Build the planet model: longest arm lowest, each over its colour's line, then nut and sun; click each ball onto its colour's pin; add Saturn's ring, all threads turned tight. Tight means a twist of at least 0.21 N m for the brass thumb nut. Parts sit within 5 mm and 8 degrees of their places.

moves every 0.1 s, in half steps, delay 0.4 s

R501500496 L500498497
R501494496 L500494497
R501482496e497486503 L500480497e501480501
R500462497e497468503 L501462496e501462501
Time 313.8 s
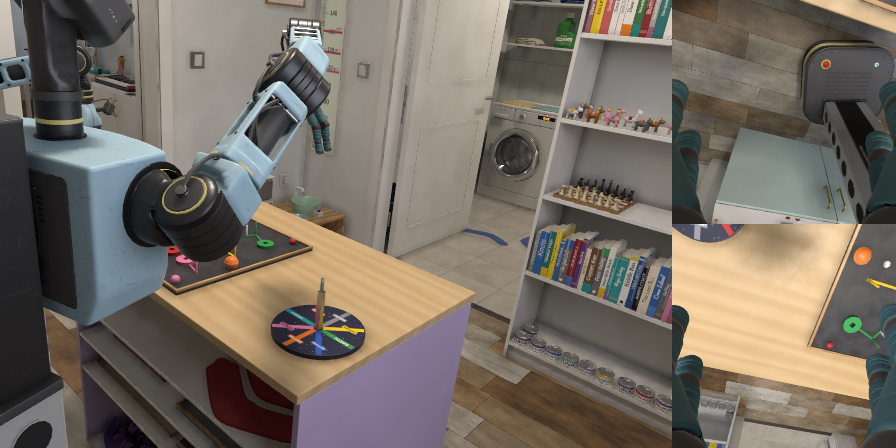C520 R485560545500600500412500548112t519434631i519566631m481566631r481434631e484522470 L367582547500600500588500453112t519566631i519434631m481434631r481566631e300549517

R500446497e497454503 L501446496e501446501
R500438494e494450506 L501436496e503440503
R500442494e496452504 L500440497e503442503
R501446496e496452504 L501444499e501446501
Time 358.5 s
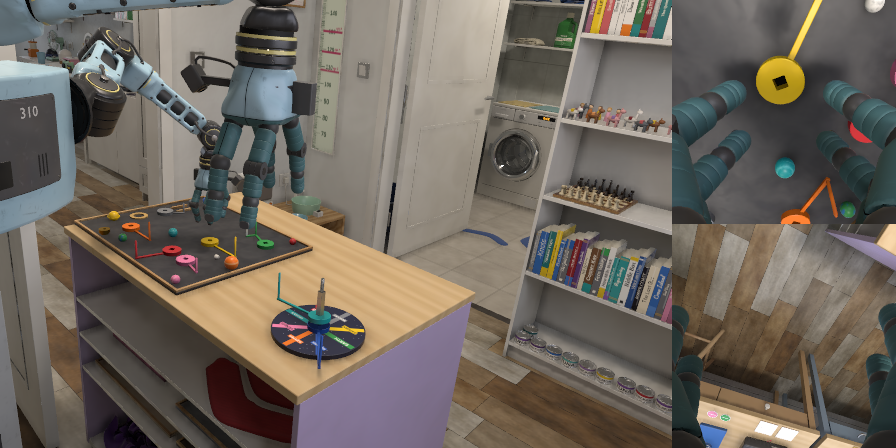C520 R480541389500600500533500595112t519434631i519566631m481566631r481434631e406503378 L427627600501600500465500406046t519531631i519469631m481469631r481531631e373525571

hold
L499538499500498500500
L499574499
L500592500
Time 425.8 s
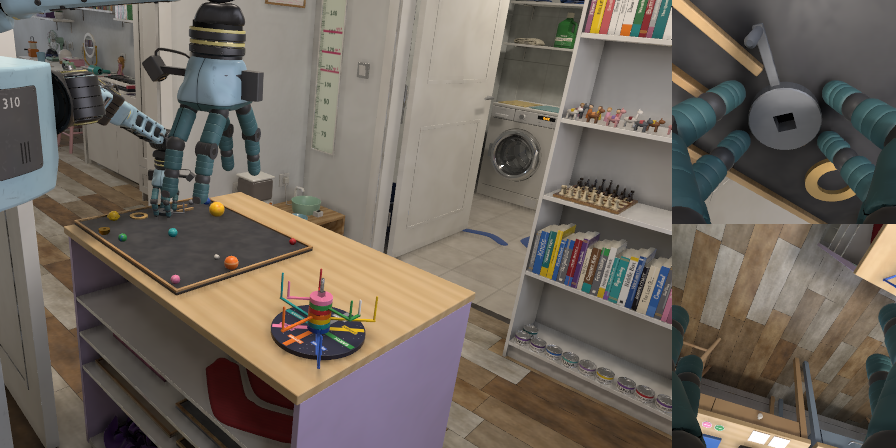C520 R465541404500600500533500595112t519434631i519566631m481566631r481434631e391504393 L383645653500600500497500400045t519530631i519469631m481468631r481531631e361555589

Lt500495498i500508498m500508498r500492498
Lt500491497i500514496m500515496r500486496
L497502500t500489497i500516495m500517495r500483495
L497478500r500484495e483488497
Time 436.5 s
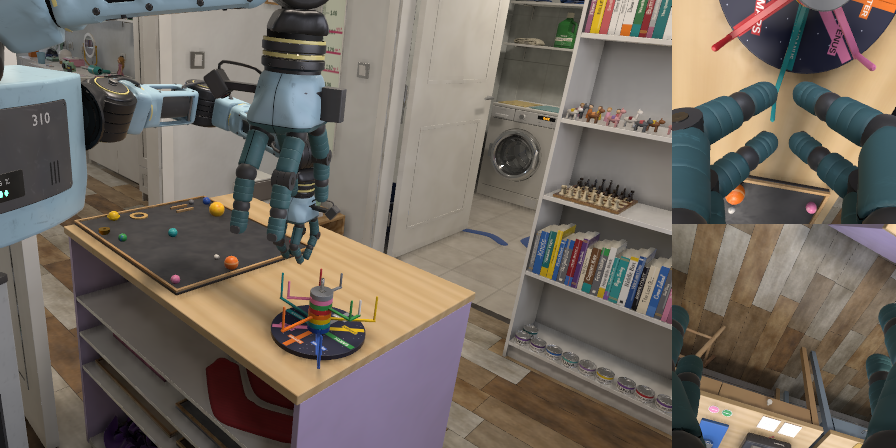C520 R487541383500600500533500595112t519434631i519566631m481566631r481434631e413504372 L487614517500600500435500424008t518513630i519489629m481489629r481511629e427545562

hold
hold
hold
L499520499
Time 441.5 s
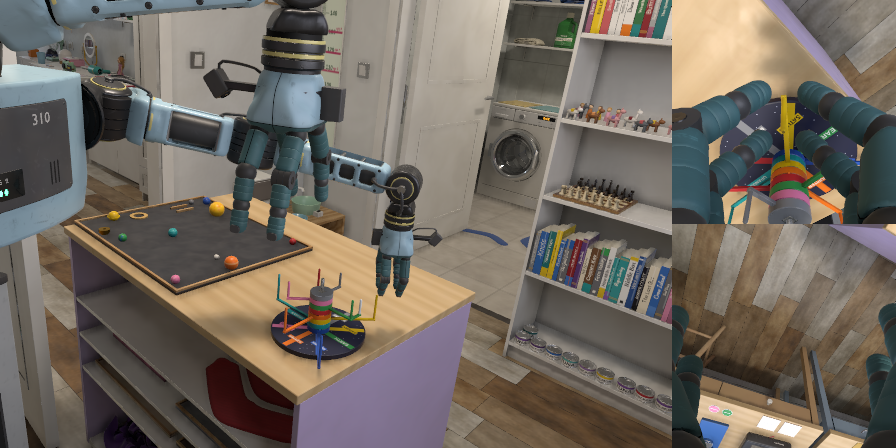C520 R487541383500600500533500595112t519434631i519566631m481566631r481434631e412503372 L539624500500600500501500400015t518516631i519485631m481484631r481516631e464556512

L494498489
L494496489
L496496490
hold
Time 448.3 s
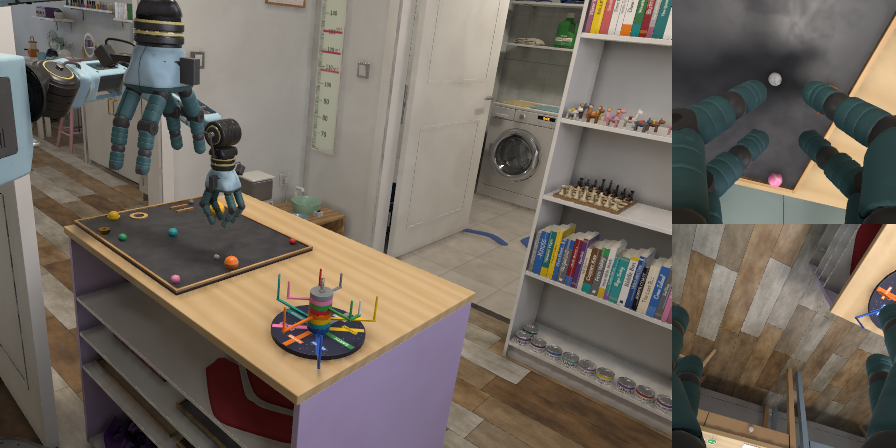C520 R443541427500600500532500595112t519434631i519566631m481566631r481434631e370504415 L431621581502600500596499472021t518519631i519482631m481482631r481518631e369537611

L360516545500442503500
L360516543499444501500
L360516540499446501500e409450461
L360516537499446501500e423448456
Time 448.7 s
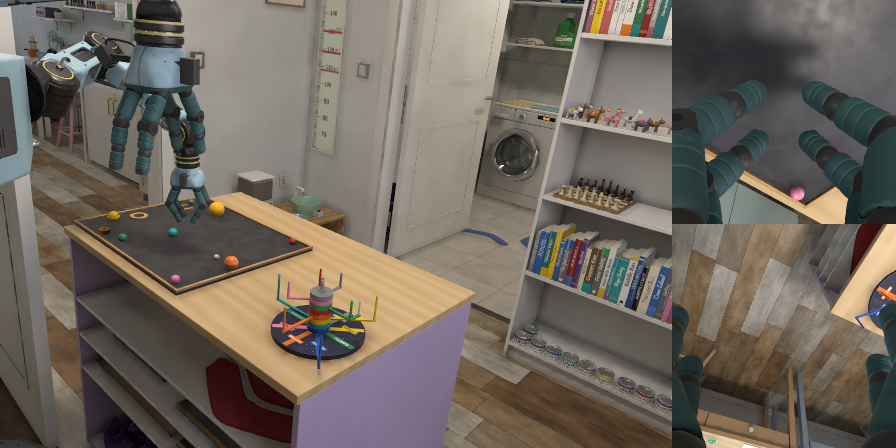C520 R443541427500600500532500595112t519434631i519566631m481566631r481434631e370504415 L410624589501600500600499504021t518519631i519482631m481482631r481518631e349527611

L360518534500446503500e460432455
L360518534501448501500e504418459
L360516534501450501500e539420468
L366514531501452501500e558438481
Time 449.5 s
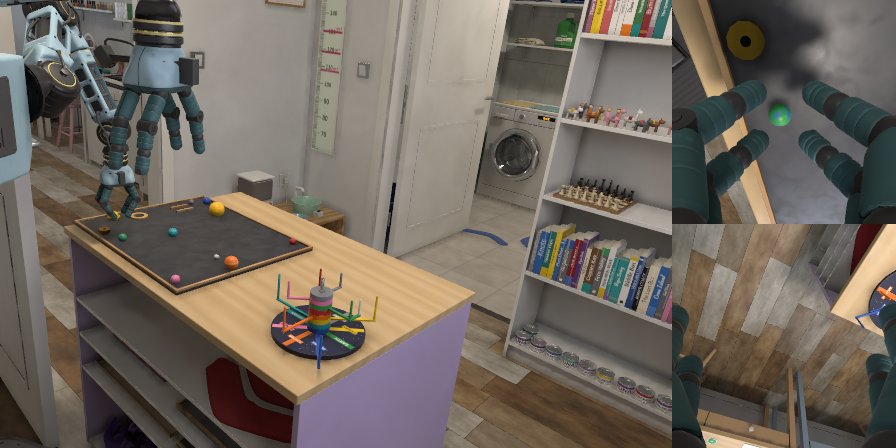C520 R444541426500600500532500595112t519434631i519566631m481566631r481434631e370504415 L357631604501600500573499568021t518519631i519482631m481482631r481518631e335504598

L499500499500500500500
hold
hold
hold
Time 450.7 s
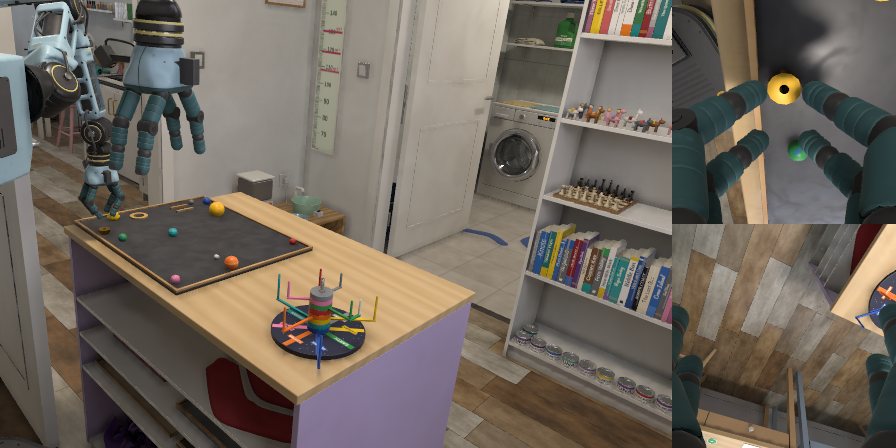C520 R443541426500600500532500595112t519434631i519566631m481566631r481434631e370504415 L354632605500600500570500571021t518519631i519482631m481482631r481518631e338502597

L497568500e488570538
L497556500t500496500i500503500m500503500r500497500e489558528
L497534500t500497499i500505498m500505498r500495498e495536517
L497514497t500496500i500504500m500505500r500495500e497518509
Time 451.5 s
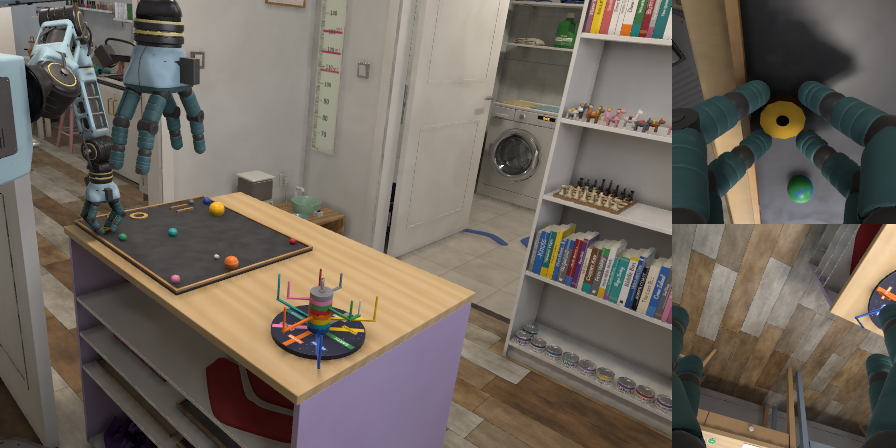C520 R443541427500600500532500595112t519434631i519566631m481566631r481434631e370504415 L354644605500600500570500571014t518515630i519485630m481485630r481515630e337515604

Lt500501500i500504500m500501500r500495500
Li500504500m500499500r500495500
Lt500499500i500499500m500501500r500499500
L499494499t500495498i500504498m500507497r500496497
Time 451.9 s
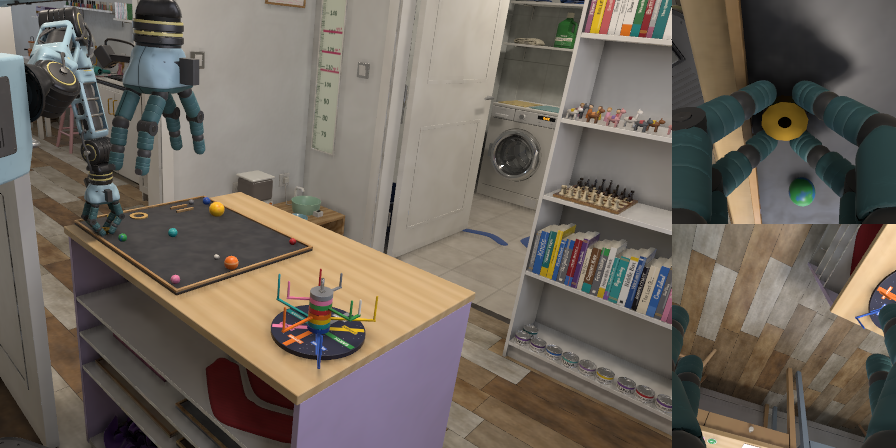C520 R443541427500600500532500595112t519434631i519566631m481566631r481434631e370504415 L354645605500600500570500571006t519511631i519489631m481489631r481511631e337515605

L499472499t500492497i500508496m500512495r500491495
L499446499t500491497i500512495m500514494r500488494
L499428499
L499426499
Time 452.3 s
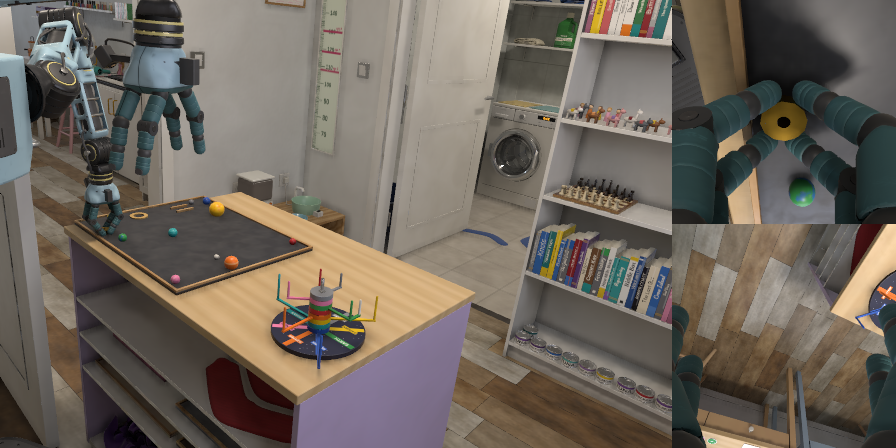C520 R443541426500600500532500595112t519434631i519566631m481566631r481434631e370504415 L354645605500600500570500571005t519511631i519490631m481489631r481509631e337515605

L499448499t500495498i500509496
Lm500509496r500490496
Li500509496
hold
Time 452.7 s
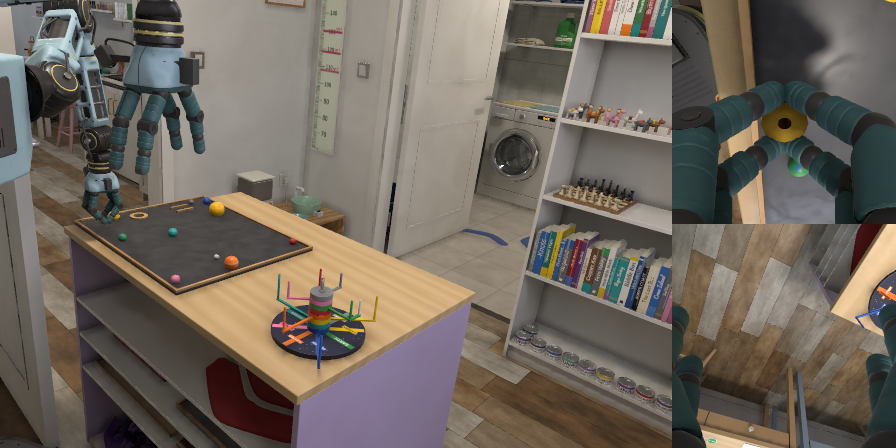C520 R443541426500600500532500595112t519434631i519566631m481566631r481434631e370504415 L354632605500600501570500571000t519507630i519494629m481495629r481506630e346502599

hold
hold
hold
hold
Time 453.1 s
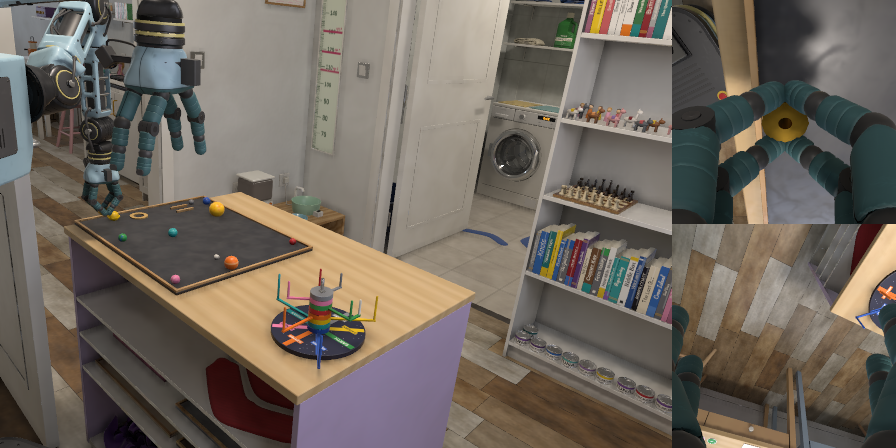C520 R444541427500600500532500595112t519434631i519566631m481566631r481434631e370504415 L354631605500600500570500571000t519506630i519494629m481495629r481506630e353499597

B507500500
B520501500
B533502500
B542503500
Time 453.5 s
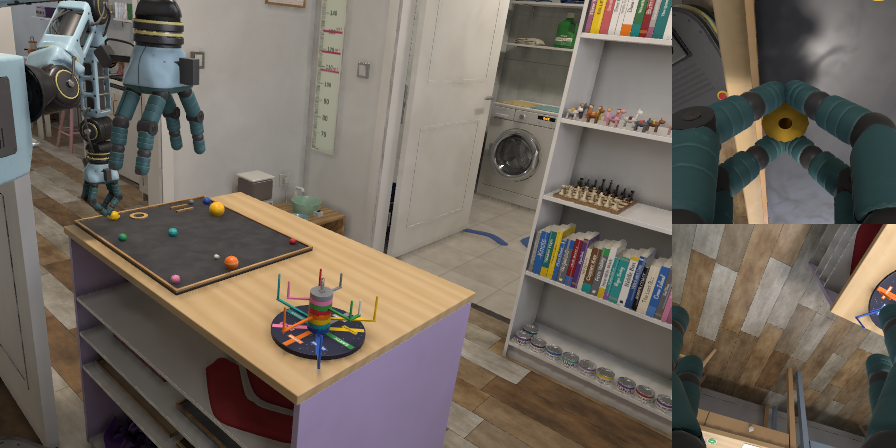C520 R444541426500600500532500595112t519434631i519566631m481566631r481434631e370504415 L354630605500600500570500571000t519506630i519494629m481495629r481506630e353499597

L510498496500500503500 B548504500
B550504500
B546503500
B537502500
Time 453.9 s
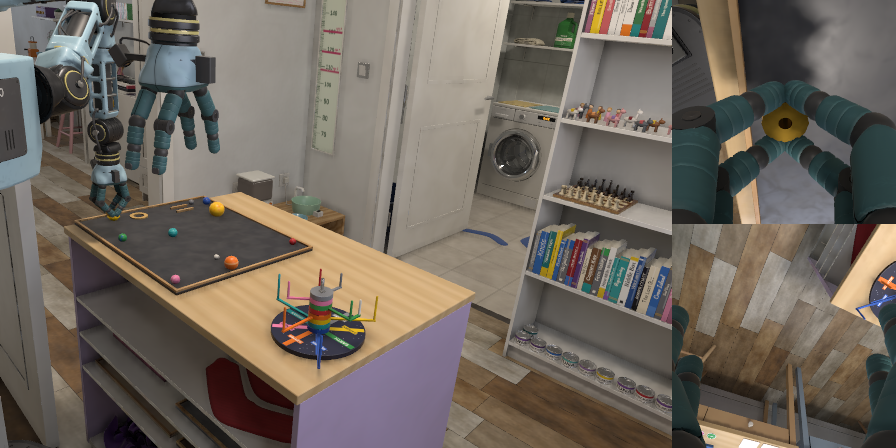C520 R455541423500600500532500595112t519434631i519566631m481566631r481434631e382504412 L366631602501600500570499571000t519506630i519494629m481495629r481506630e365499594

L490498499 B526501500
B513501500
hold
hold
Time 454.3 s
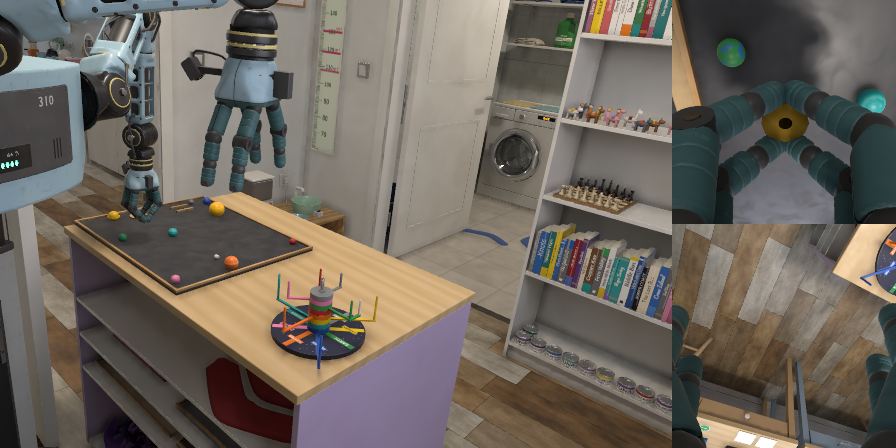C520 R476542418499600500532500595112t519434631i519566631m481566631r481434631e401504407 L386631596499600500570501571000t519506630i519494629m481495629r481506630e387499589

hold
hold
hold
hold
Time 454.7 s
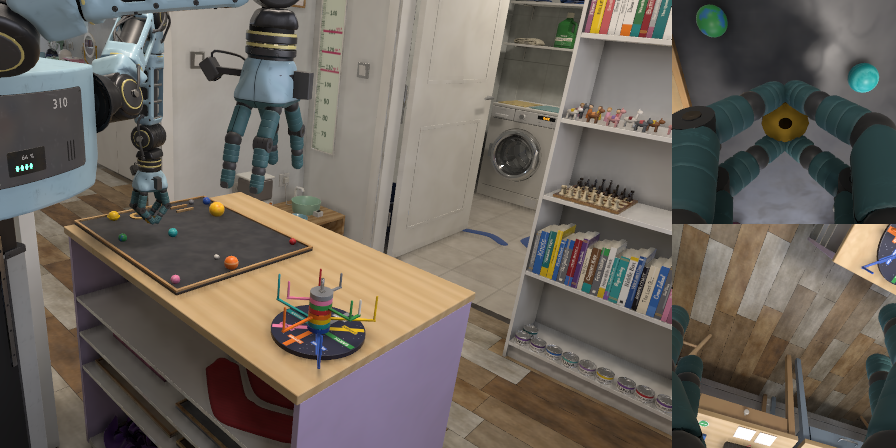C520 R478540418500600500532500595112t519434631i519566631m481566631r481434631e404503406 L388630596500600500570500571000t519506630i519494629m481495629r481506630e389499588

hold
hold
L542490477500494500500
L590480451500488500500
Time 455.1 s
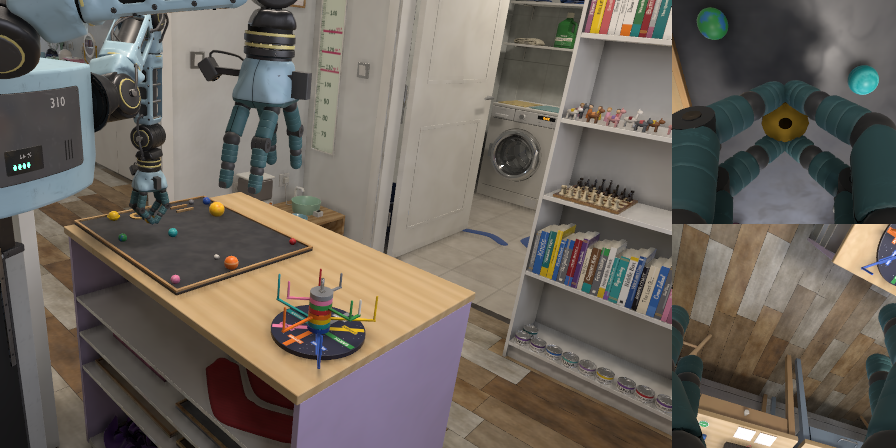C520 R478541417500600500532500595112t519434631i519566631m481566631r481434631e404504406 L389630596500600500570500571000t519506630i519494629m481495629r481506630e389499588

L621472434500484500500
L625472429501482499500
L624474428500482497500
L622474427500482497500
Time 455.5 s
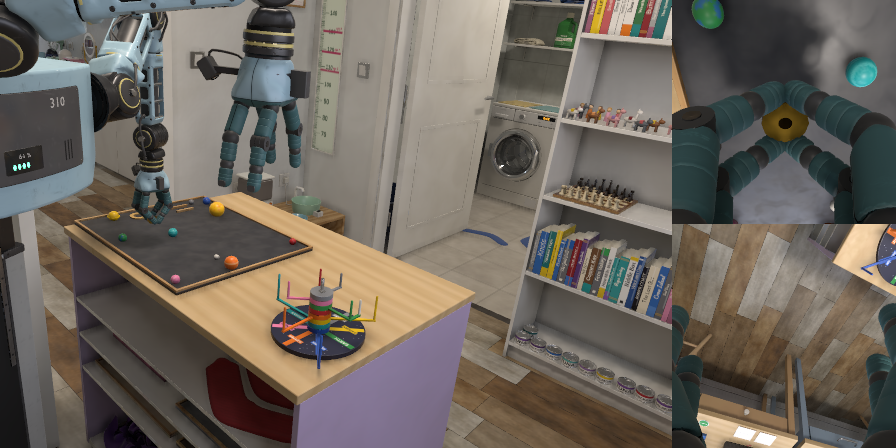C520 R478541418500600500532500595112t519434631i519566631m481566631r481434631e404504406 L396629592499600500568500573000t519506630i519494629m481495629r481506630e388498587

L621474425499482499500
L621472422499482499500
L621472419499482499500
R497500497 L619474418500482497500
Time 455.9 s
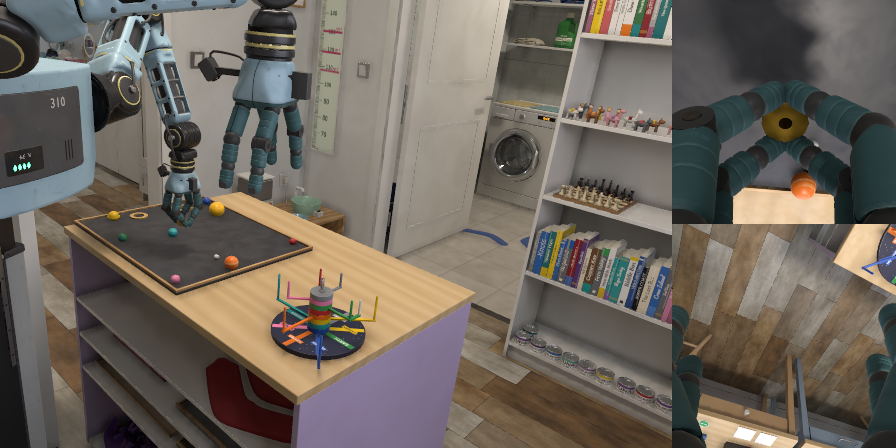C520 R478541417500600500532500595112t519434631i519566631m481566631r481434631e404504406 L419624579499600501559500580000t519506630i519494629m481495629r481506630e386501589

L618474417500480497500
L616474415500480497500
L615474411499480496500
L612476408499480496500
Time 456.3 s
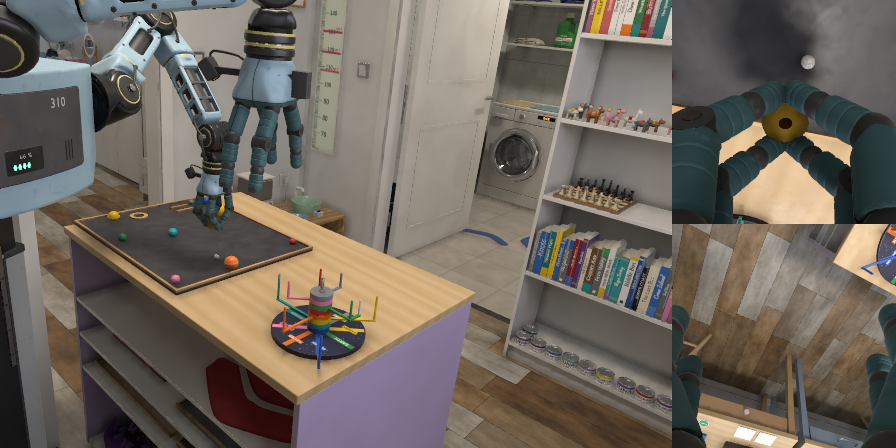C520 R478541417500600500532500595112t519434631i519566631m481566631r481434631e404504406 L441619565499600501550500587000t519506630i519494629m481495629r481506630e396511595

L609476405500478497500
L608478404499478499500e597686449
L605478401499476499500
L604478397500478497500
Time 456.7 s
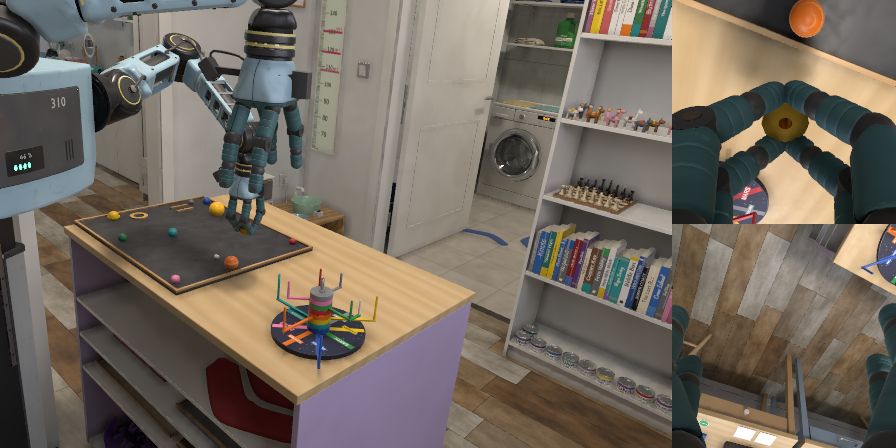C520 R478541417500600500532500595112t519434631i519566631m481566631r481434631e404504406 L462615549499600500539500592000t519506630i519494629m481495629r481506630e411532599

L599480393503478497500
L598482389503478497500
L592484386501478496500
L589490383501476496500
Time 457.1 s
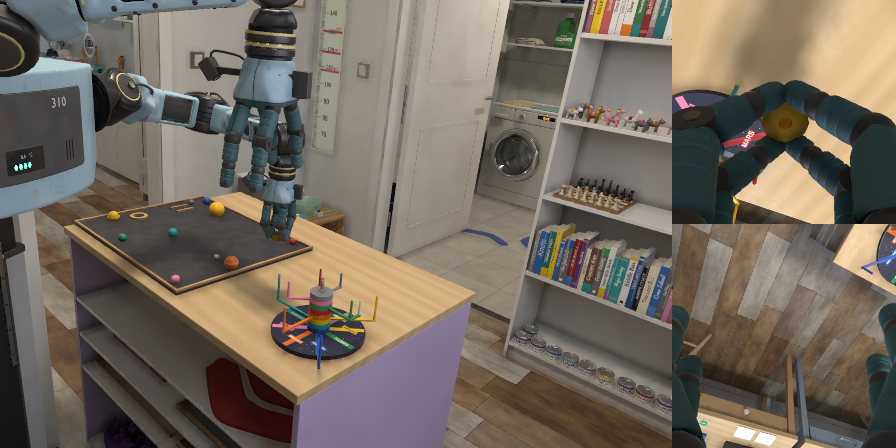C520 R478541417500600500532500595112t519434631i519566631m481566631r481434631e404503406 L482611532499600499524501597000t519506630i519494629m481495629r481506630e429562586

L582508385501476496500
L571522393501480496500
L546522427501486496500
hold
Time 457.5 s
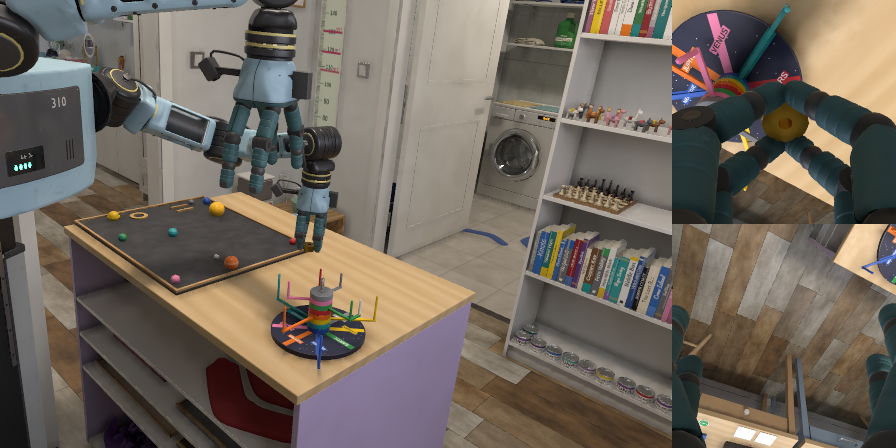C520 R478541417500600500532500595112t519434631i519566631m481566631r481434631e404503406 L500608512498600499509501600000t519506630i519494629m481495629r481506630e445570562

hold
hold
L499500501
hold
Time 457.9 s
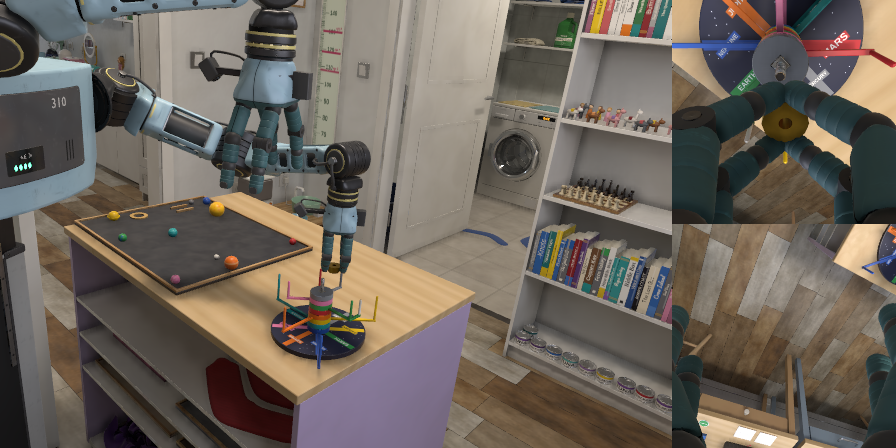C520 R478541417500600500532500595112t519434631i519566631m481566631r481434631e404503406 L509611497498600500499500600000t519506630i519494629m481495629r481506630e451568545

hold
L479502499
L459506499
L458516500
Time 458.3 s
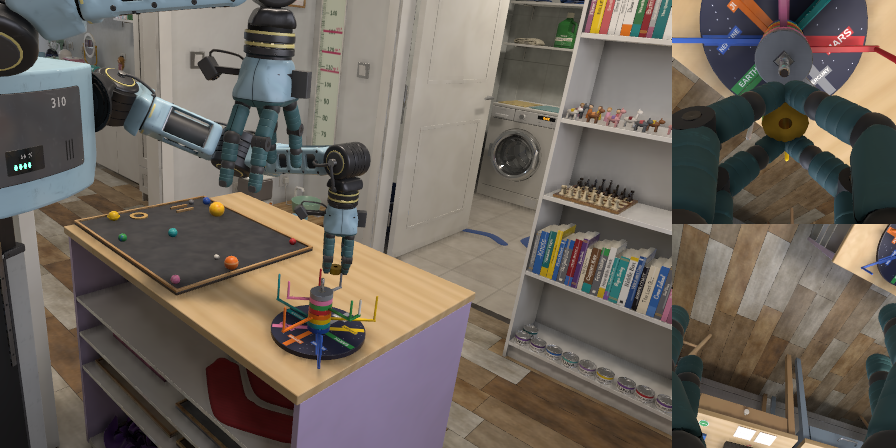C520 R478541417500600500532500595112t519434631i519566631m481566631r481434631e404503406 L510611497500600500499500600000t519506630i519494629m481495629r481506630e451568545

L473524502
L489534500
L496538499
L499536499
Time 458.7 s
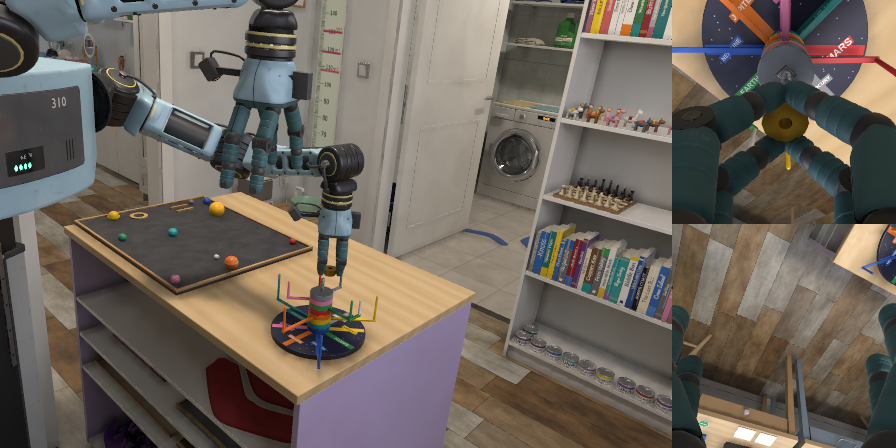C520 R478541417500600500532500595112t519434631i519566631m481566631r481434631e404503406 L505613497500600500499500600000t519506630i519494629m481495629r481506630e449571549

L497526500
hold
hold
hold
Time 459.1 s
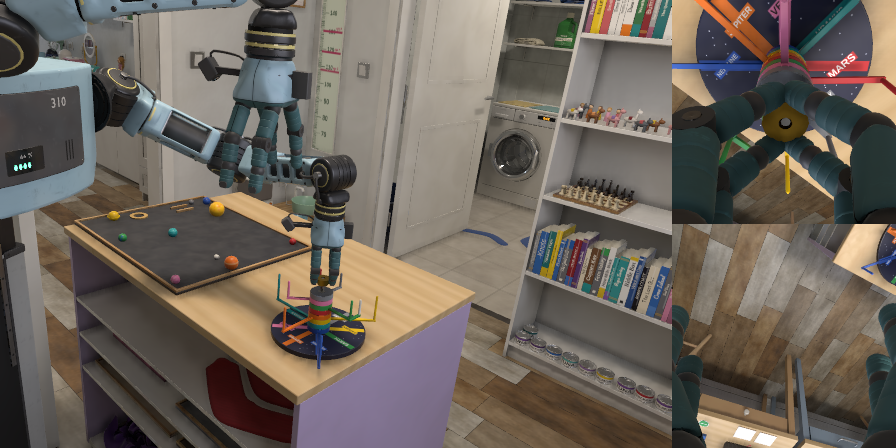C520 R478541417500600500532500595112t519434631i519566631m481566631r481434631e404503406 L504620497500600500499500600000t519506630i519494629m481495629r481506630e448573549

hold
L497500500500546500500
L497500500500592500500
L497500500500622500500
L497500500500628500500
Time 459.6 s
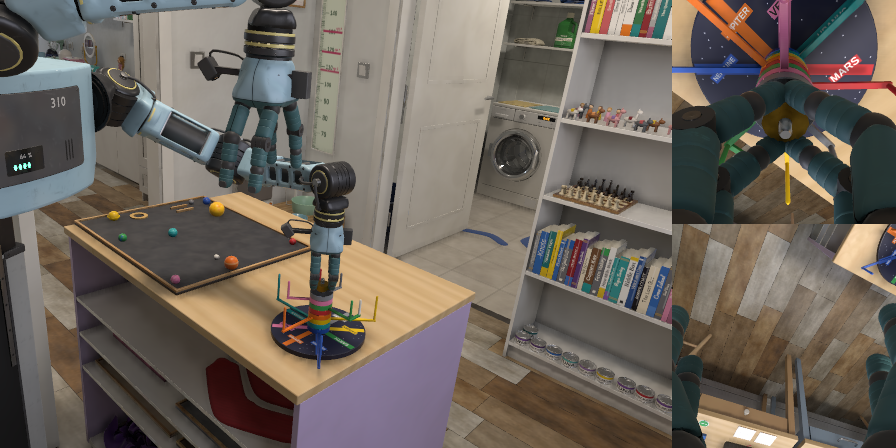C520 R478541417500600500532500595112t519434631i519566631m481566631r481434631e404503406 L504621497500600500499500600000t519506629i519494629m481496629r481506630e447574549

L499500499500630500500
L499500499500630500500
L499500499499630501500
L499500499499630501500
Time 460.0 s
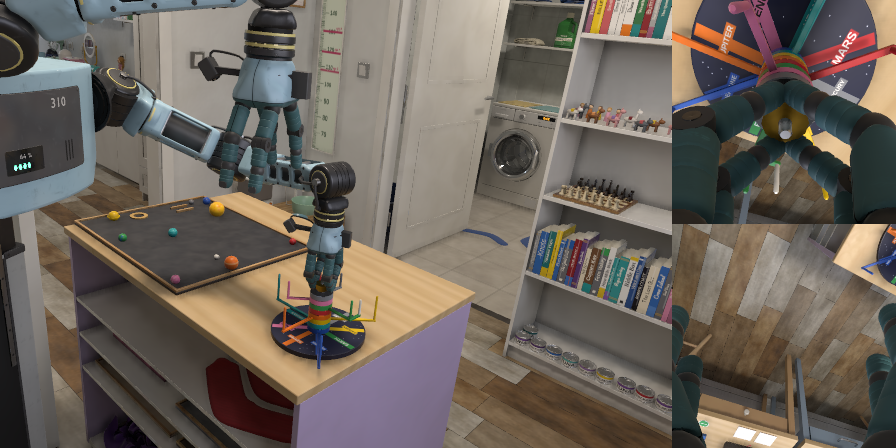C520 R478541417500600500532500595112t519434631i519566631m481566631r481434631e404503406 L504621497500600500551500586000t519506629i519494629m481496629r481506630e448571550

L499500499500630500500
L499500499500630500500
L499500499500630500500
L499500499500630500500
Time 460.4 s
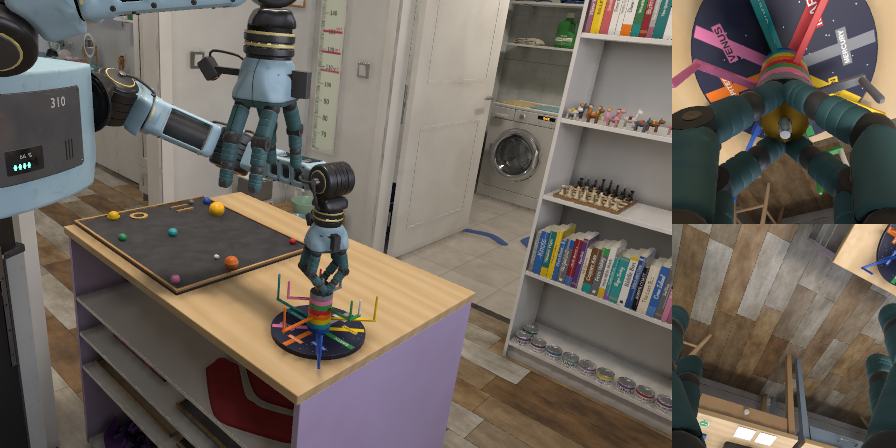C520 R478541417500600500532500595112t519434631i519566631m481566631r481434631e404503406 L504621497500600500599500511000t520506629i519494629m481496629r481506630e449568551

L499500499500630500500
L499500499500630500500
L499500499499630501500
L499500499499632501500
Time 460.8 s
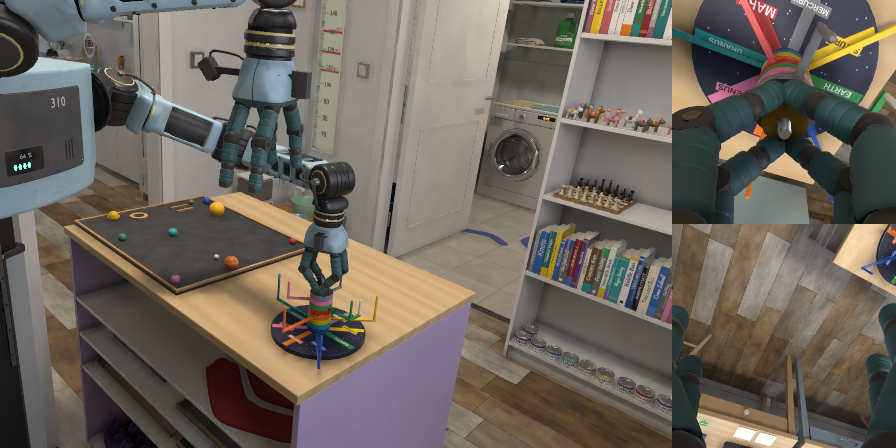C520 R478541417500600500532500595112t519434631i519566631m481566631r481434631e404503406 L504621497500600500576500435000t520506629i519494630m481496629r481505630e450566552

L499500499499632501500
L500500497499630499500
L500500497499630499500
L497500497500630500500
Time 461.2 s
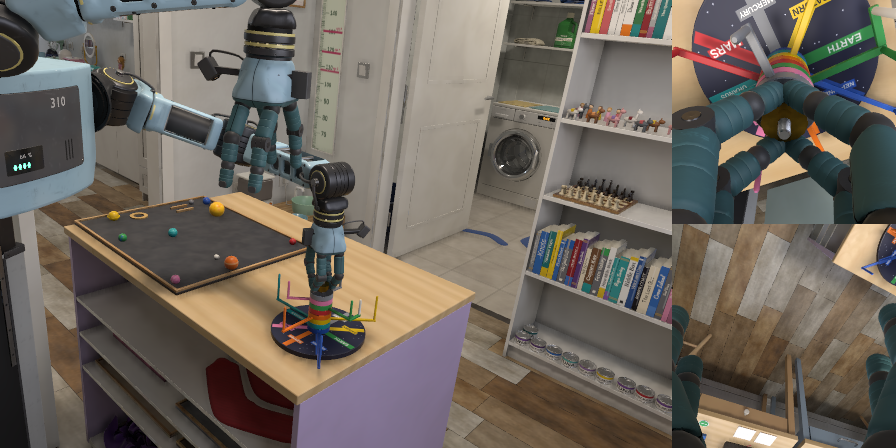C520 R478541417500600500532500595112t519434631i519566631m481566631r481434631e404503406 L504621498500600500504500400000t520505629i519494630m481496629r481505630e451564553

L499500496500630500500
L499500496500630500500
L497500497500630500500
L497500497500630500500
